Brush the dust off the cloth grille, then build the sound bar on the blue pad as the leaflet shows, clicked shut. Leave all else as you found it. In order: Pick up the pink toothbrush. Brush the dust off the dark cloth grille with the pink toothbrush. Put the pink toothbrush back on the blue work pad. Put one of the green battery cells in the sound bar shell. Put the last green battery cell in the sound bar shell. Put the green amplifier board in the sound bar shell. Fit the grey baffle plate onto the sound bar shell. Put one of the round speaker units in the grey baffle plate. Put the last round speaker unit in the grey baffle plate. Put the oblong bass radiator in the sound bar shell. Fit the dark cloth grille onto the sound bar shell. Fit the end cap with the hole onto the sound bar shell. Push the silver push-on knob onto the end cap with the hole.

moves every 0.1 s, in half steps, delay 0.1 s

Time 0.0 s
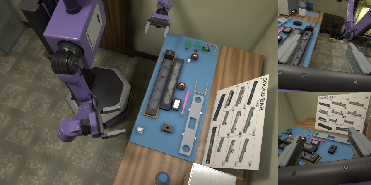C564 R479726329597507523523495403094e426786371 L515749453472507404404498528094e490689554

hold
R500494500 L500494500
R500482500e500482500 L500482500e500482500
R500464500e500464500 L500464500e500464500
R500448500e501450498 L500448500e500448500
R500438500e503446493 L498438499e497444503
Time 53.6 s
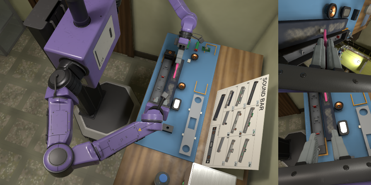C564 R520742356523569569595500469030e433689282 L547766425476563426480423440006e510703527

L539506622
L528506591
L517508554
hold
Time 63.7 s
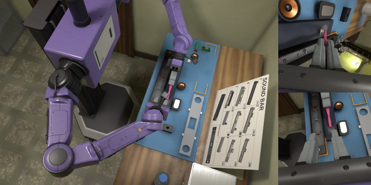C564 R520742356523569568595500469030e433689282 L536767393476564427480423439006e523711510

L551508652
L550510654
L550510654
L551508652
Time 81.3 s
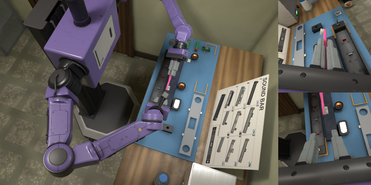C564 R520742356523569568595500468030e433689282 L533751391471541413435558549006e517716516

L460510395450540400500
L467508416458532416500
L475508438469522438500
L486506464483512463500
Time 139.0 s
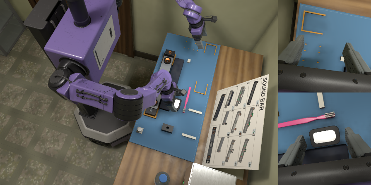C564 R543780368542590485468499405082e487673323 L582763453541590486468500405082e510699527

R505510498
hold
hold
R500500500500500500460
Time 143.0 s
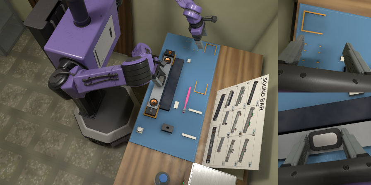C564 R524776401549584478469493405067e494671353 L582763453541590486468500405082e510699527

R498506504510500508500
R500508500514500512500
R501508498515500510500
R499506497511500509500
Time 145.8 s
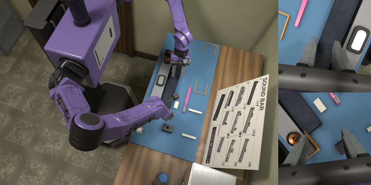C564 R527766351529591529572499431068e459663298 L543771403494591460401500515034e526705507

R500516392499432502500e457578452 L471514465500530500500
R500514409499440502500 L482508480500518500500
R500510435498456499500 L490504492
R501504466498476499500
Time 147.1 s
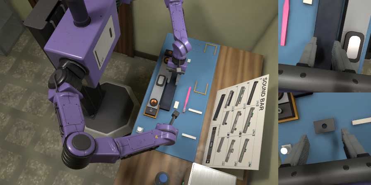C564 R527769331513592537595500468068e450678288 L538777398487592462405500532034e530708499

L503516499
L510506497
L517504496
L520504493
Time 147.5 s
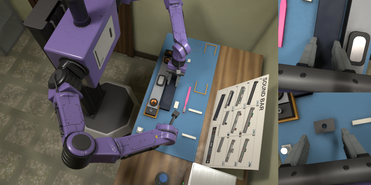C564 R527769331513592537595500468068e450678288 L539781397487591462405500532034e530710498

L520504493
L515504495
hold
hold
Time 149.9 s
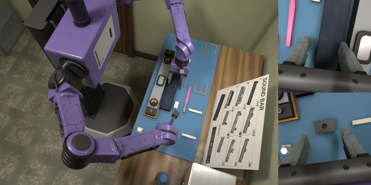C564 R527769331513592537595500468068e450678288 L542780398488591461405501531061e530709498

L493502506
hold
hold
hold
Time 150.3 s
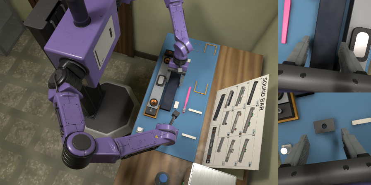C564 R527769331513592537595500468068e450678288 L541780399488591461405501531061e529709500

L497500501
L497502501502502501500
L497506501
L497512501
L497514501
L500512500
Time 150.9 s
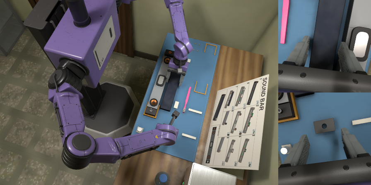C564 R527769331513592537595500468068e450678288 L540780399487592462405500532061e529709499

L503508499
L507508499500500500500
L510506497
L510508497
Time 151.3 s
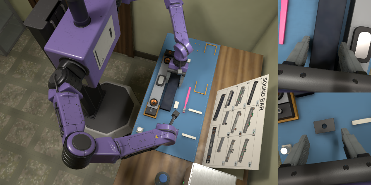C564 R527769331513592537595500468068e450678288 L541782399487592462405500532061e530710499

L507508499
hold
L503504499
hold
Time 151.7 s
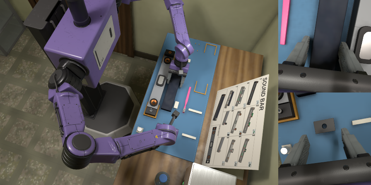C564 R527769331513592537595500468068e450678288 L542784399487592462405500532061e530710498

L500500500500500500460
L500500500500500500460
L500500500500500500460
L500500500500500500490
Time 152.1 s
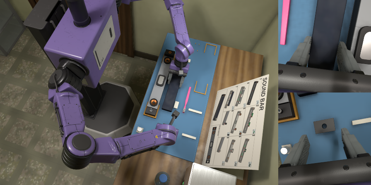C564 R527769331513592537595500468068e450678288 L542784399487592462405500532054e530710498

L500500500500500500490
L500500500500500500490
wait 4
L500488500
L498474499
L498450499
L494430500
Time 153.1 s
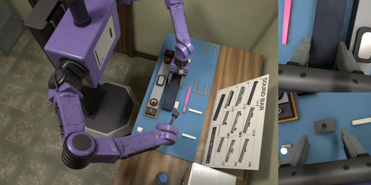C564 R527769331513592537595500468068e450678288 L542781399487592462405500532054e530709498

L480418496
L463422491e500474511
L451450489500500500500e500488506
L451484489e499502502
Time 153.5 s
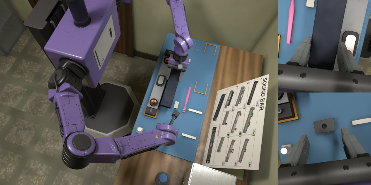C564 R527769331513592537595500468068e450678288 L538768398487592462405500532054e530704500

L466510493
L483520495
L494516498
hold
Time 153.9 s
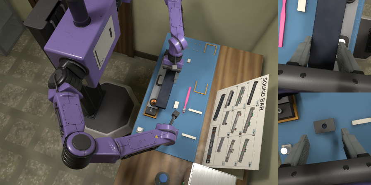C564 R527769331513592537595500468068e450678288 L533769396487592462405500532054e530705500

hold
hold
L487502506
L473506508500498500500
L457510515
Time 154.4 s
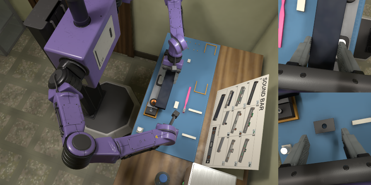C564 R527769331513592537595500468068e450678288 L532770397487592462405500532054e530705500

L448512518
L456516517
L471518514
L487518510
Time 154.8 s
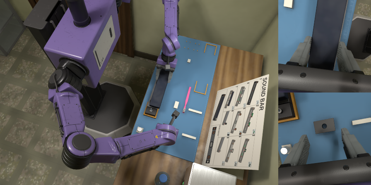C564 R527769331513592537595500468068e450678288 L524772399488592462405500531054e528706503

L496514509
L500514506
L501516503
L500520500
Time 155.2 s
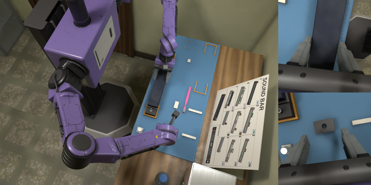C564 R527769331513592537595500468068e450678288 L523775401487592462405500531054e528707504

L500522500
L500524500
hold
L500518500
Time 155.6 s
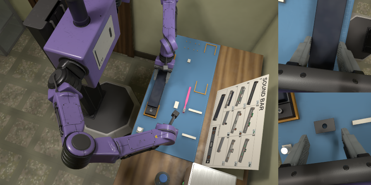C564 R527769331513592537595500468068e450678288 L523776401487591462405499531054e528708504

L500510500
L500504500
L500498500
hold
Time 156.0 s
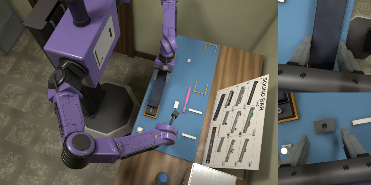C564 R527769331513592537595500468068e450678288 L523776401487591462405500531054e528708504

hold
hold
hold
L500498500501500498512
hold
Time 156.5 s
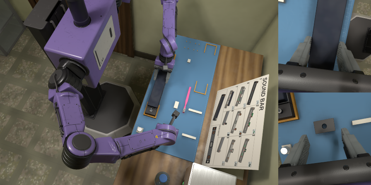C564 R527769331513592537595500468068e450678288 L523776401487591462405500531054e528707504

hold
L499500502500500500500
R502502501 L499498502
R502510505 L500486500
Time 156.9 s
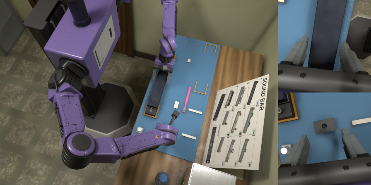C564 R527769331513592537595500468068e450678288 L523776401488592462405500531066e528707504

R504524510500498500500 L502470501500496500500
R505544519 L509450499497484501500
R507560525 L519438501495466502470
R508564527 L532442500489442500500e483492532
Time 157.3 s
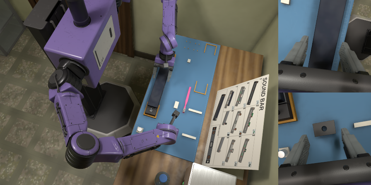C564 R528774333512592538595500469068e452679288 L524770401489591460403500526066e527706505

R507558525 L542456502487426501500e479506530
R506542517 L540474503487430501500e482506527
R502526512500500500460 L532484502489446500500e489504517
R500512504500500500460 L517492500494470500500e495502507
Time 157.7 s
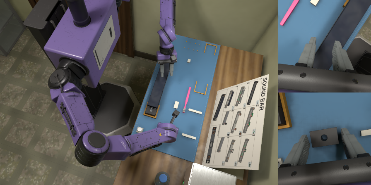C564 R529783337512592538595500469068e459684290 L530763401506588453401500487036e524705510

R502504501500500500460 L507496499498486499500e499502502
R500502500500500500490
R500502500498500499490 L500500500
R500502500499500497490
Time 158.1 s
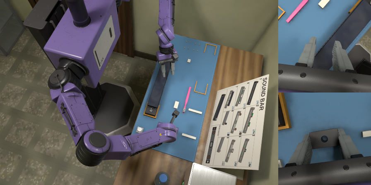C564 R529784337512592538595501469054e459684291 L531762401511587452403500478036e524705511

hold
R500502500500500500500
hold
hold
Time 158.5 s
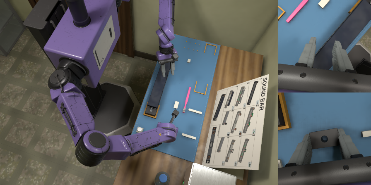C564 R529784337512592537595500469054e459684291 L531762401511587453402500478036e524705511

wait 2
R500492500
R499478502
R487452510
R472432521
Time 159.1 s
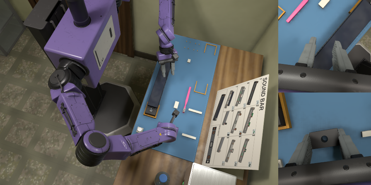C564 R529783337512592537595500469054e459684290 L532762401511587453402500478036e524705511

R449422535
R430426549
R415444561
R409466565
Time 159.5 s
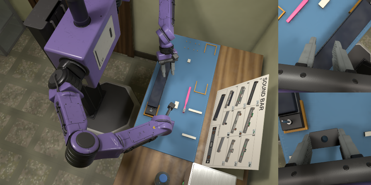C564 R522770342513592537595499468054e451677289 L532762401511587452402500478036e524705511

R421484556e467478495
R442494541e481482499
R467498523
hold
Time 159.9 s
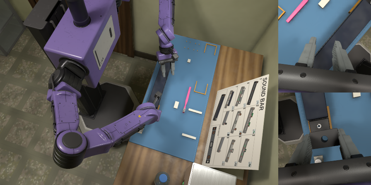C564 R509766352513592537595500468054e445672288 L531762401511587452402500478036e524705511

hold
R500500500501500498500
hold
hold
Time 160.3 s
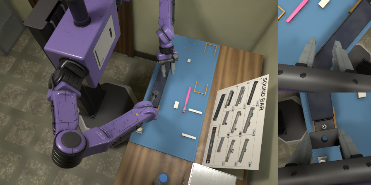C564 R507766353512592537595500469054e444672288 L532762401511587453402500478036e524705511

R503502510
R507504520
R510510530
R509516532
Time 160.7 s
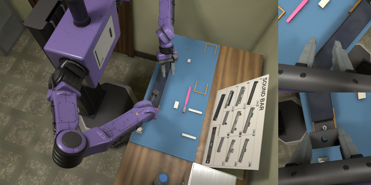C564 R507766354513592537595499468054e446672288 L531762401511587453402500478036e524705511

R506526522
R504530512
R502532505
R501530503
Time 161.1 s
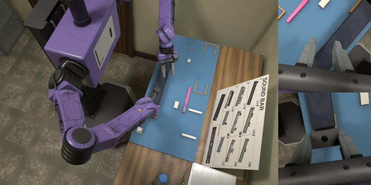C564 R509770359513592537595500469054e452672290 L532762401511587453402500478036e524705511

R499528502
R500524500
R500522500
R500520500
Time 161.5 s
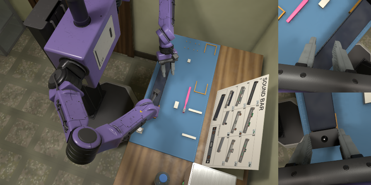C564 R509775359513592538595500469054e455674291 L532762401511587453402500478036e524705511

R500518500
R500516500
R500514500
R500510500
